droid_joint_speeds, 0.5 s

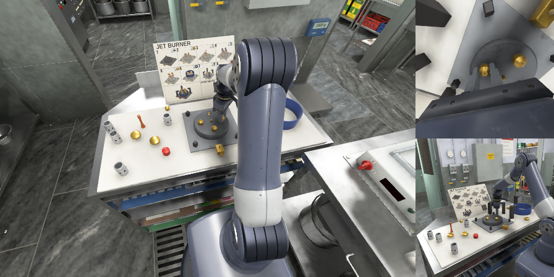R joints 8 41 77 0 61 126, 556 -70 70, 1 1 -100, -71 71 0, 24. Torso joints 479. Base. Head -14 52. Camera 14 135 647, 60 -15 -79, -24 -97 0

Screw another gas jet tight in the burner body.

[0.01, 0.00, -0.01, 0.01, 0.01, 1.25, 0.65, 0.000, 0.000, 0.000, 0.000, 0.00, 0.00]
